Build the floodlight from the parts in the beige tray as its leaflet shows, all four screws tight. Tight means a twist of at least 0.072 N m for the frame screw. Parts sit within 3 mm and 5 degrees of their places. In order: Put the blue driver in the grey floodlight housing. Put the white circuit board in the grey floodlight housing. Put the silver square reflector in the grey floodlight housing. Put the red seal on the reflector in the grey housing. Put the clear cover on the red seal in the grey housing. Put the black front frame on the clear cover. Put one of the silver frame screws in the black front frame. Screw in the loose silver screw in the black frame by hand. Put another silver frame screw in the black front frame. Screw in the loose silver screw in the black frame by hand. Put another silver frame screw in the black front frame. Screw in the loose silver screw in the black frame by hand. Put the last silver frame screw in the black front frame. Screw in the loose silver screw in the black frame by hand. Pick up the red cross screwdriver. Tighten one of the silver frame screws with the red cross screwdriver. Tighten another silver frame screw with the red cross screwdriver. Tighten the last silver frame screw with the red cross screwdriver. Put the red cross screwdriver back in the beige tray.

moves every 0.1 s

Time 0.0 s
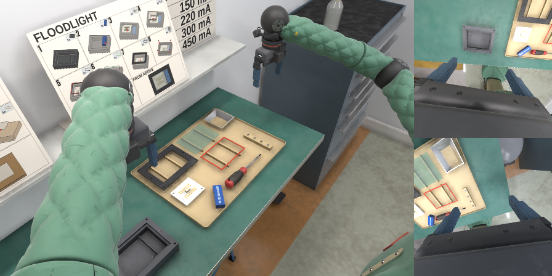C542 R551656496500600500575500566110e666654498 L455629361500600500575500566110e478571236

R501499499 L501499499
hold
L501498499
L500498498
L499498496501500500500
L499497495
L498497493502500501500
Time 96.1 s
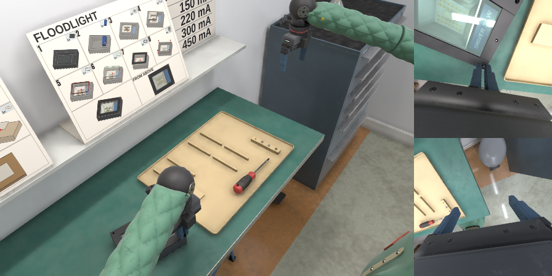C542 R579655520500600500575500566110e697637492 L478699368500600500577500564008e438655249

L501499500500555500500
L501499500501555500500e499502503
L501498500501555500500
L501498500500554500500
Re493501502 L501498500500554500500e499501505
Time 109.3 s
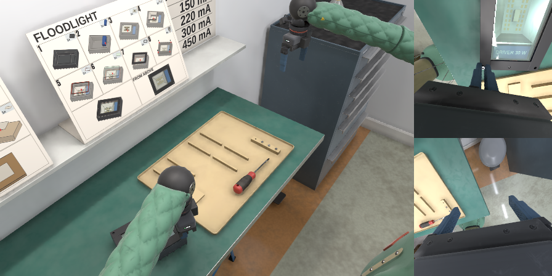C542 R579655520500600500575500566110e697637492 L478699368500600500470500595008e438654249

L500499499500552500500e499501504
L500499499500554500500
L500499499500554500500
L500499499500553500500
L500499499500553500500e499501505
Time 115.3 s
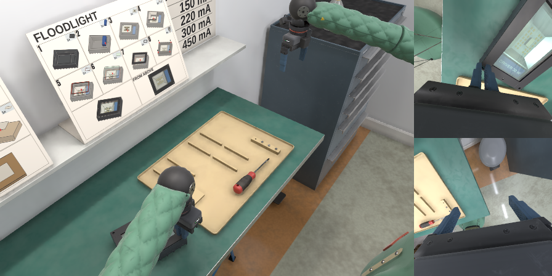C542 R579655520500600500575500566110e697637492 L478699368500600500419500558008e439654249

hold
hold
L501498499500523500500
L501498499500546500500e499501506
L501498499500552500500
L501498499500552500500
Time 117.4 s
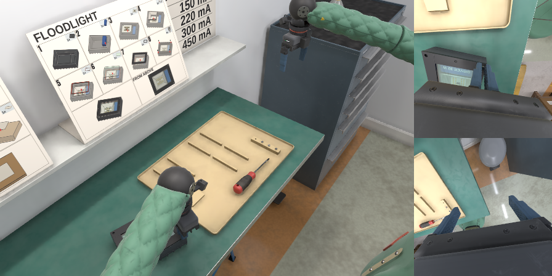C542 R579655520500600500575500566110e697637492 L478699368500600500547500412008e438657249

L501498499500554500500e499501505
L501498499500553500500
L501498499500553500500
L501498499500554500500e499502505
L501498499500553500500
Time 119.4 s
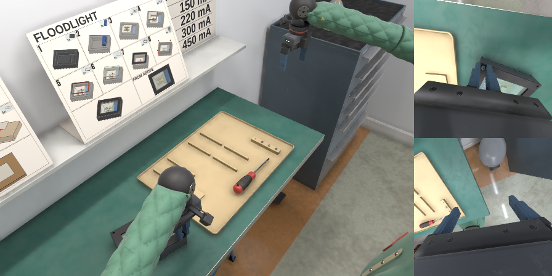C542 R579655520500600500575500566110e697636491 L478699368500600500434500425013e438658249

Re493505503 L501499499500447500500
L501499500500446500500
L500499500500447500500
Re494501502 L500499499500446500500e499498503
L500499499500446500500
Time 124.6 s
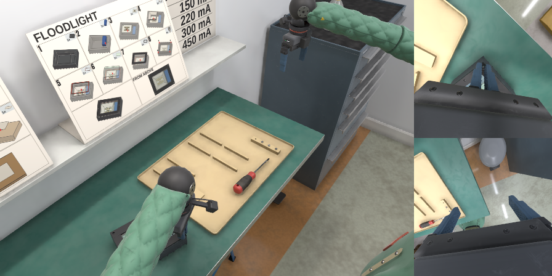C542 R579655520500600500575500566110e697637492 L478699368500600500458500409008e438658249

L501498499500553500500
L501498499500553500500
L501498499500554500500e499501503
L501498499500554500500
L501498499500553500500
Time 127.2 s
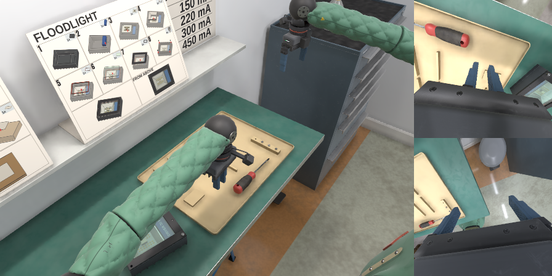C542 R579655520500600500575500566110e697637492 L507692410500600499447499415022e436650307

L536499551501457500500
L535498550501458500500
L535498550501458500500e522494562
L535498549501458500500e525492559
L534498548501458500500e527493556
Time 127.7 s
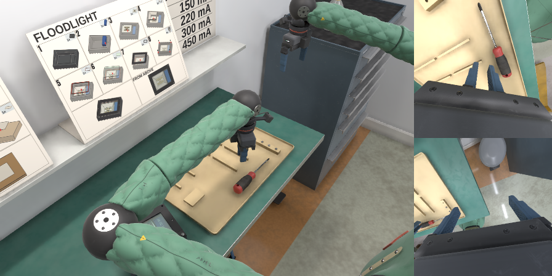C542 R579656520500600500575500566110e696637492 L527692438500600500524500403022e447646341

L535499550501458500500e530496556
L533503548501459500500e531499552
L531509544501460500500e530503546
L525512535501466500500e527506539
L518513526501474500500e521508529
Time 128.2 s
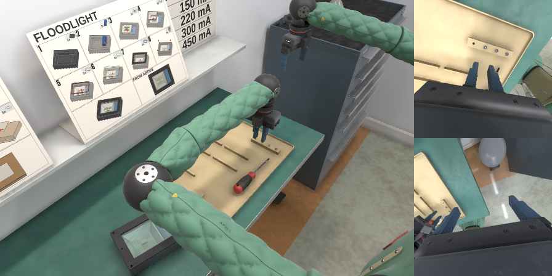C542 R579656521500600500575500566110e696637492 L545696463500600499583500445022e464644366

L511511517501482500500
L506507509501489500500
L503502504501495499500
hold
L500498499500500500500
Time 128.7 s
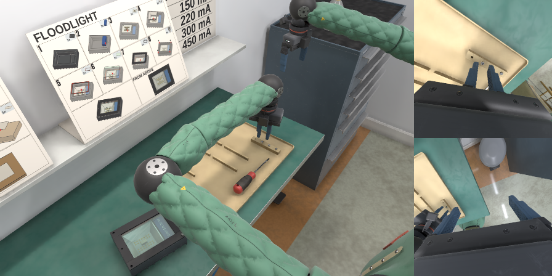C542 R579655520500600500575500566110e696637492 L548700469500600500592500462022e467646371

L500498498
L500499498
L499502498
L499505498
L500508498
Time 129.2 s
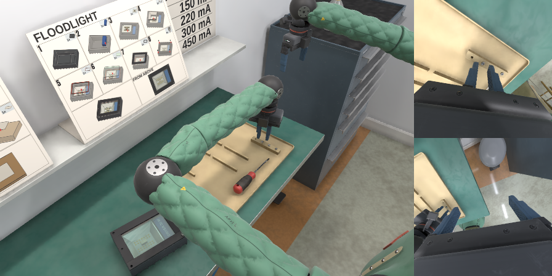C542 R579655520500600500575500566110e696637492 L548702468500600500592500462022e467646371

L500511498
L500510499
L499506499
L500502499
L500499499500500500485
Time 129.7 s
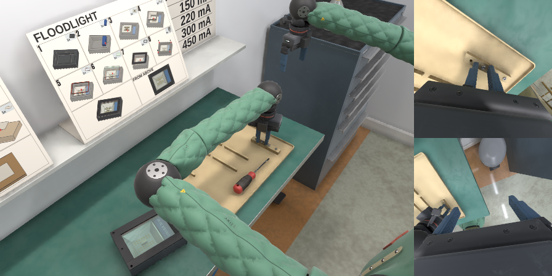C542 R579655520500600500575500566110e696637492 L548707468500600500592500462022e467649371

hold
hold
hold
hold
hold
L500499498501499500497
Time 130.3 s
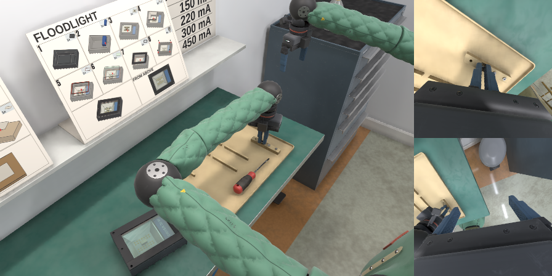C542 R579655520500600500575500566110e696637492 L548706468500600500592500462008e467649371

L500499498501499500505
L500498499500500500500
hold
L500497499
L500492498
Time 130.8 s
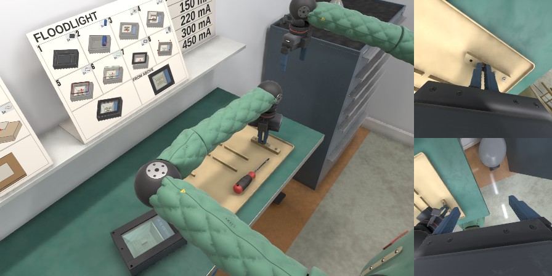C542 R579655520500600500575500566110e696637492 L548706468500600500593500462008e467649371

L498485496500497500500
L493479493500491500500e498489496
L486475487500484500500
L479471479500475500500
L470474472500466500500
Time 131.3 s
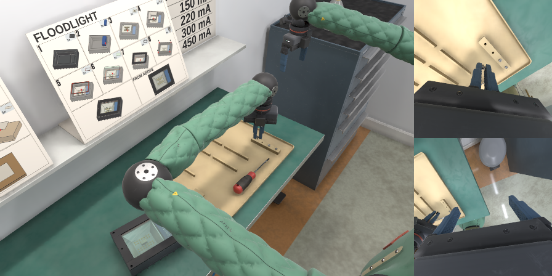C542 R579655520500600500575500566110e696637492 L541694462500600500600500493008e462642364

L462483465500459500500e476490462
L455490459500455500500e473493454
L453495457500455499500e473498450
L452498456499455499500e475501449
L452498456499456500500e478500448
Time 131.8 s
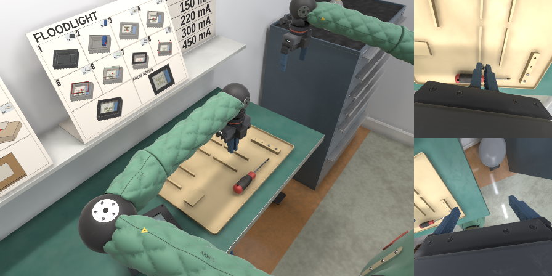C542 R579655520500600500575500566110e696637492 L515690439500600500571500570008e447637337

L453499457499456500500e481501448
L454499457500456500500e483503446
L453499457500456500500e486501445
L452498457500456500500
L452498457499455500500
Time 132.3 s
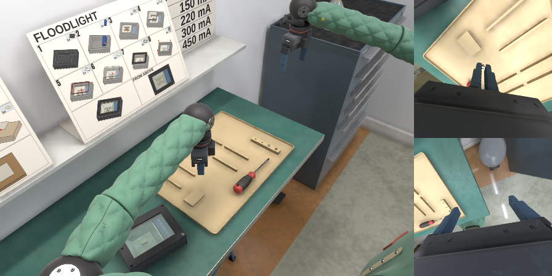C542 R579655520500600500575500566110e697637492 L488690416501600501494499600008e437637303

L454499458499457500500
L456500459499458501500e497504452
L460501463500462501500e499503456
L466501469500468500500
L472502474500474500500
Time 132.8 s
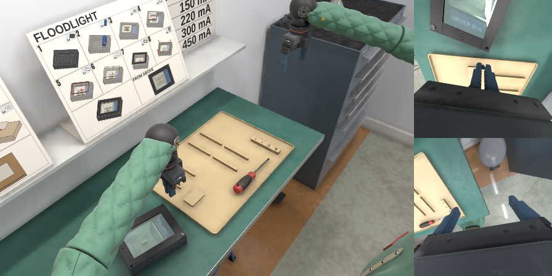C542 R579655520500600500575500566110e697637492 L467691397501600500430500571008e436639276

L480503482500482500500
L487502488500488500500
L494500493499494501500
hold
L501499499
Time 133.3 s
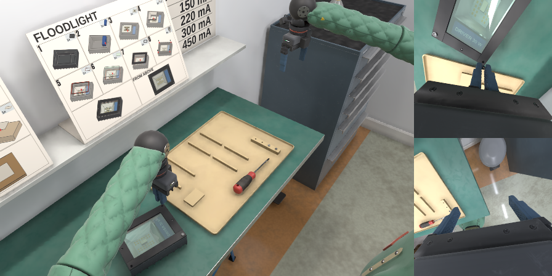C542 R579655520500600500575500566110e697637492 L461692393500600500420500559008e436640269

hold
L500499499
hold
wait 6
L500503499
L500507499
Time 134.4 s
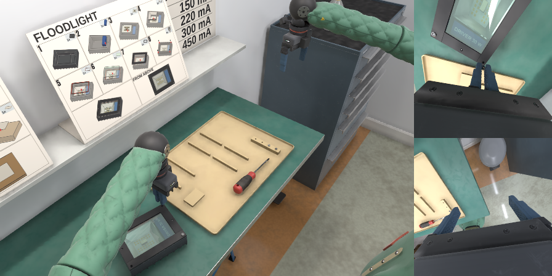C542 R579655520500600500575500566110e697637492 L461694393500600499420500560008e436641269

L500509499
L500509499
L500507499
L501505499e499502503
L501502499e499501504
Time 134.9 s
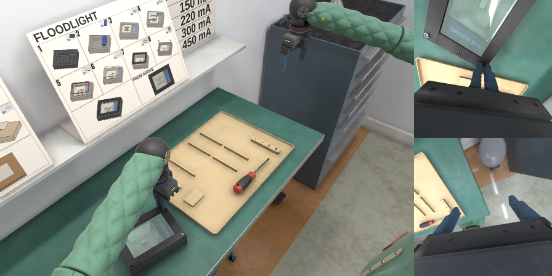C542 R579655520500600500575500566110e697637492 L461698393500600500420500560008e436643269

Le499501504
hold
hold
hold
L500499499500523499500
L500499499500546499500e499504505
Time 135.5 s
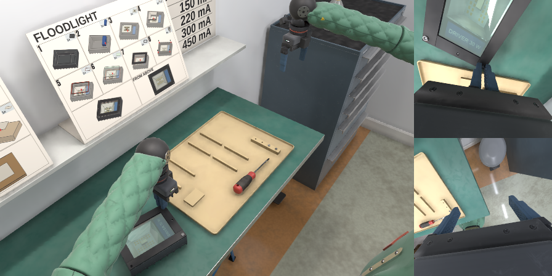C542 R579655520500600500575500566110e697637492 L461698393500600500429500571008e436643269

L500499499501553500500
L500499499501554500500e499505504
L500499499500554500500
L500499499500555500500e499503506
L500499500500555500500
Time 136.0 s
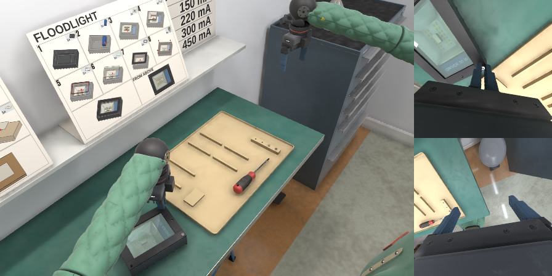C542 R579655520500600500575500566110e697637492 L461698393500600500525500597008e436645269

L500499500500554500500
L500499499500554500500e499504506
L500499499500556500500
L500499499501556500500e499504504
L500499500501555500500
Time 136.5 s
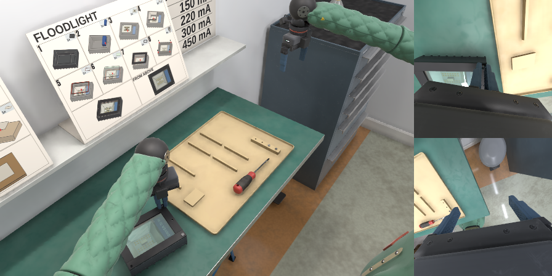C542 R579655520500600500575500566110e697637492 L461698393501600500596500527008e435646269

L500499500500555500500e499503506
L500499500500555500500
L500499500501555500500
L500499499501555500500e499504503
L500499499501555501500
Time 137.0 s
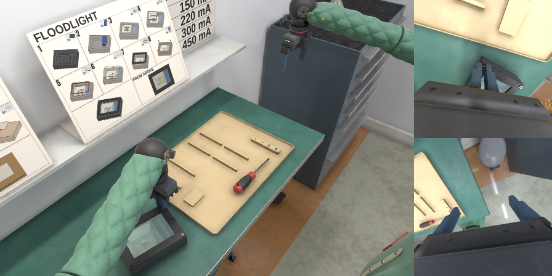C542 R579655520500600500575500566110e697637492 L461699393501600500572499431008e435648269

L501499500501555501500e499503504
L501499500500554500500
L501499500500554500500e499503505
L501499499500555500500
L500499499500554500500
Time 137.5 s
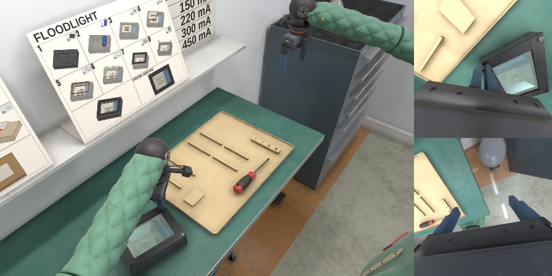C542 R579655520500600500575500566110e697637492 L461699393500600500475500403008e435649269

L500499499500554500500e499504504
L501499500501555499500
L501499500500556500500e499502505
L500499499500555500500
L501499499500554500514
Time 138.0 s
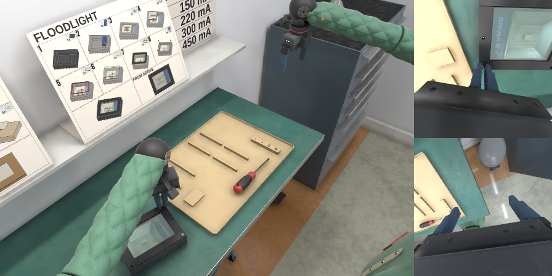C542 R579655520500600500575500566110e697637492 L461699393500600500404500472008e435651269

L500499499500539500505e499504503
L500499499501517499500
hold
L501498499500499500500
L501498500500483500500
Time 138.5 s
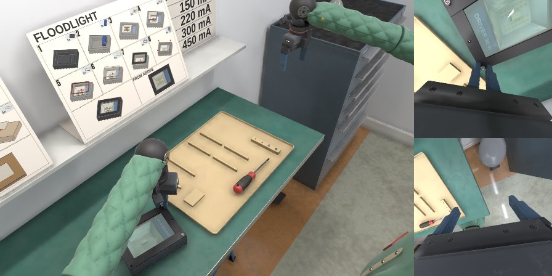C542 R579655520500600500575500566110e697637492 L461699393500600500400500507013e435651269

L501499500500462500500e500497507
L500499499500449500500
L500498499500447500500
L500498499500446500500e499500504
L500499499500446500500
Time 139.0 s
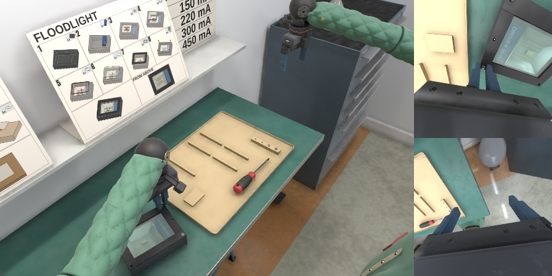C542 R579655520500600500575500566110e697637492 L461698393500600500432500427013e435650269

L501499498500447500500e500498506
L501500499500446500500
L500498499500446500500e500498506
L500498499500447500500
L500498499500448500500
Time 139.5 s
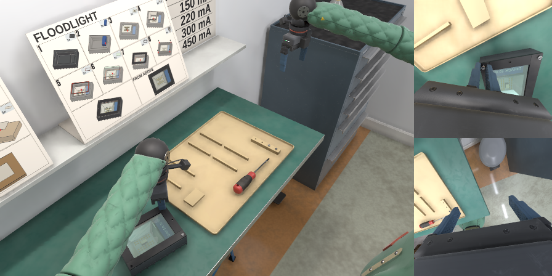C542 R579655520500600500575500566110e697637492 L461699393500600500528500404013e435649269

L501499499500448500500e500498507
L501499499500447500500
L500498499500446500500e499499504
L500499499500447500500
L500499499500447500500e500496507
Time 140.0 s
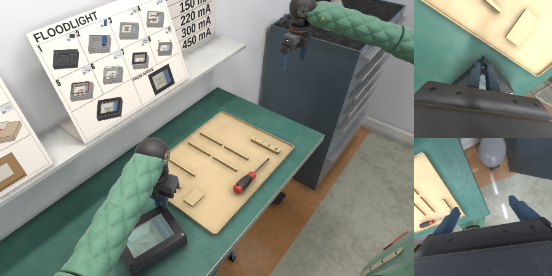C542 R579655520500600500575500566110e697637492 L461698393500600500596500472013e435647269

L501500499500446500500
L500498500500446500500
L500498499500446500500e500497506
L500498499500448500500
L501498499500447500500
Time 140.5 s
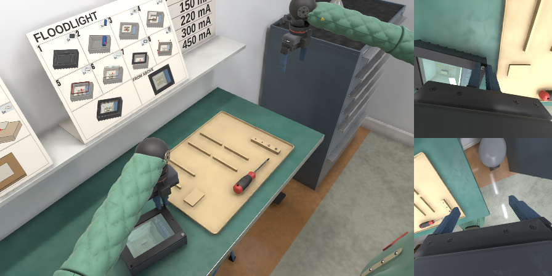C542 R579655520500600500575500566110e697637492 L461698393500600500574500567013e435645269

L501499499500446500500e499499503
L500500499500446500500
L500499499500446500500e500496505
L501499499501447500500
L501498499501447501500
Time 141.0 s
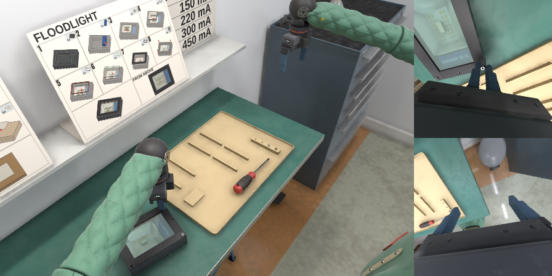C542 R579655520500600500575500566110e697637492 L461699393500600500481500598013e436644269

L500499499500446500500e500497506
L500499499500446500500
L501498499500452500494
L501498499500472500500
hold
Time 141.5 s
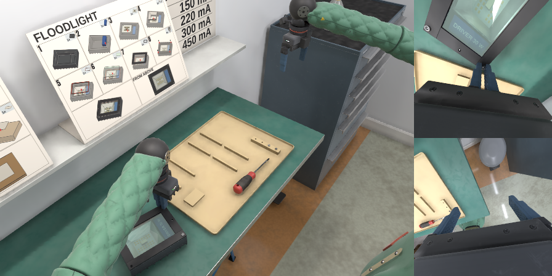C542 R579655520500600500575500566110e697637492 L461699393500600500413500550008e436643269

L500498499500499500500
L500498499500500500497
hold
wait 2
L500498499500504500500
L500498499500523500500e499501505
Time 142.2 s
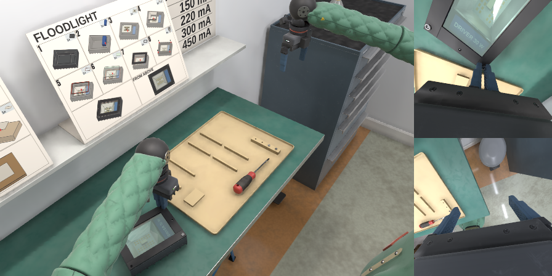C542 R579655520500600500575500566110e697637492 L461699393500600500414500551008e436643269

L500498499501543500500
L500498499501551500500e499505505
L500498499500553500500
L500498499500553500500e499503506
L500498499500553500500
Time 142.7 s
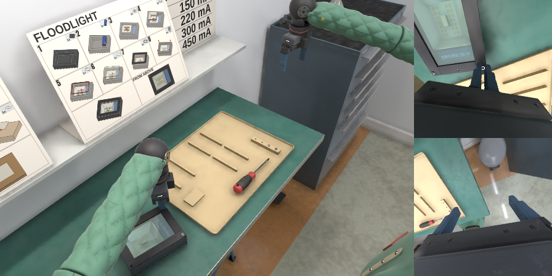C542 R579655520500600500575500566110e697637492 L461699393500600500489500599008e436644269

L500498499500554500500e499503505
L500498499500553500500
L500498500501553500500
L500498500501552500500e499504505
L500498499500554500500
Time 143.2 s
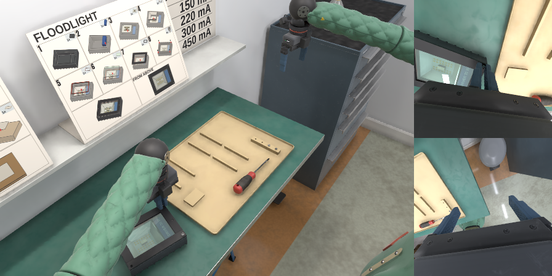C542 R579655520500600500575500566110e697637492 L461699393500600500579500562008e435646269

L500498499500554500500e499503505
L501498500500554500500
L501498500501553500500e499503504
L501498500501553500500
L501498499500554500500
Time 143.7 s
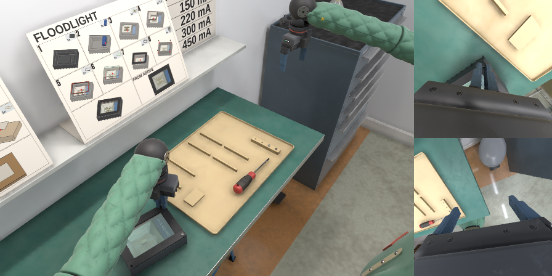C542 R579655520500600500575500566110e697637492 L461699393500600500594500465008e435647269

L501498500500554500500e499503506
L501498500501553500500
L501498500501553500500e499504504
L501498499500554500500
L501498499500554500500e499503505
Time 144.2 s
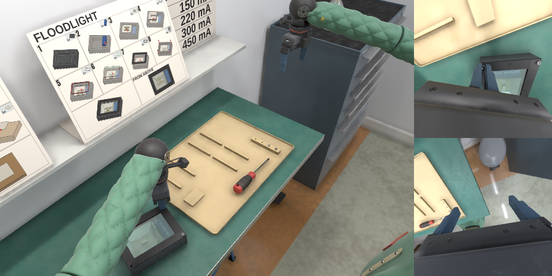C542 R579655520500600500575500566110e697637492 L461699393500600500518500402008e435649269

L501498499500552500500
L501498499500553500500
L501498499500554500500e499504504
L501498499500554499500
L501498499500553499500e499504504
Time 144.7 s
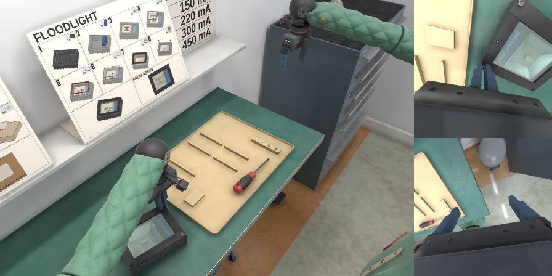C542 R579655520500600500575500566110e697637492 L461699393500600500426500433008e435650269

L501498499500554500500
L501498499500553500500e499502504
L501498499500542500505
L501498499500522500500
hold
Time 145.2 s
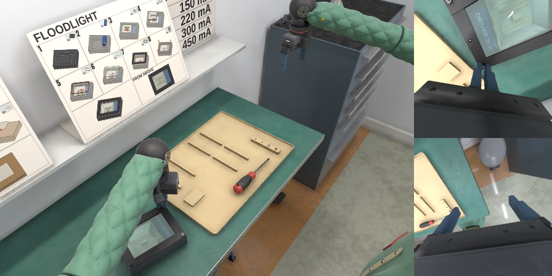C542 R579655520500600500575500566110e697637492 L461699393500600500400500506008e435651269

hold
L500499499500490500500
L500499499500468500500e499500503
L500499499500452500500
L500499499500448500500e500498505
